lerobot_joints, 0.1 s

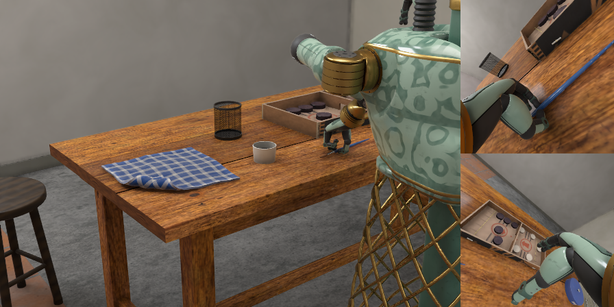R joints 153 64 68 109 97 93 -129, 369 -261 325, 0 0 -100, 98 -17 -1, 81, tips 13 -10 103, 18 89 104, 3 90 105. L joints 96 -9 53 103 -120 -79 143, 353 -13 -2, 0 0 -100, -94 -34 0, 0, tips 15 -29 90, 16 -46 91, 5 -36 61. Torso joints 580. Camera -924 923 580, 84 -41 -35, -44 -90 -2
{"right_j1.pos": 153.5, "right_j2.pos": 63.8, "right_j3.pos": 68.3, "right_j4.pos": 109.1, "right_j5.pos": 97.4, "right_j6.pos": 92.9, "right_j7.pos": -129.2, "right_grip.pos": 100, "right_thumb_x.pos": 12.6, "right_thumb_y.pos": -10.3, "right_thumb_z.pos": 103.3, "right_index_x.pos": 17.8, "right_index_y.pos": 89.0, "right_index_z.pos": 104.3, "right_middle_x.pos": 3.4, "right_middle_y.pos": 89.6, "right_middle_z.pos": 105.3, "left_j1.pos": 95.9, "left_j2.pos": -9.3, "left_j3.pos": 53.0, "left_j4.pos": 102.8, "left_j5.pos": -120.3, "left_j6.pos": -79.3, "left_j7.pos": 143.1, "left_grip.pos": 0, "left_thumb_x.pos": 14.7, "left_thumb_y.pos": -28.5, "left_thumb_z.pos": 90.3, "left_index_x.pos": 15.8, "left_index_y.pos": -45.8, "left_index_z.pos": 91.1, "left_middle_x.pos": 5.3, "left_middle_y.pos": -36.4, "left_middle_z.pos": 61.2, "t1.pos": 579.9}

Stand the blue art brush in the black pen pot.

{"right_j1.pos": 153.5, "right_j2.pos": 63.8, "right_j3.pos": 68.3, "right_j4.pos": 109.1, "right_j5.pos": 97.5, "right_j6.pos": 92.9, "right_j7.pos": -129.2, "right_grip.pos": 100, "right_thumb_x.pos": 12.6, "right_thumb_y.pos": -10.3, "right_thumb_z.pos": 103.3, "right_index_x.pos": 17.8, "right_index_y.pos": 89.0, "right_index_z.pos": 104.3, "right_middle_x.pos": 3.4, "right_middle_y.pos": 89.6, "right_middle_z.pos": 105.3, "left_j1.pos": 96.6, "left_j2.pos": -9.2, "left_j3.pos": 53.5, "left_j4.pos": 103.3, "left_j5.pos": -119.8, "left_j6.pos": -79.5, "left_j7.pos": 142.9, "left_grip.pos": 0, "left_thumb_x.pos": 15.6, "left_thumb_y.pos": -32.4, "left_thumb_z.pos": 88.7, "left_index_x.pos": 16.6, "left_index_y.pos": -41.0, "left_index_z.pos": 89.5, "left_middle_x.pos": 5.2, "left_middle_y.pos": -36.4, "left_middle_z.pos": 58.4, "t1.pos": 579.9}
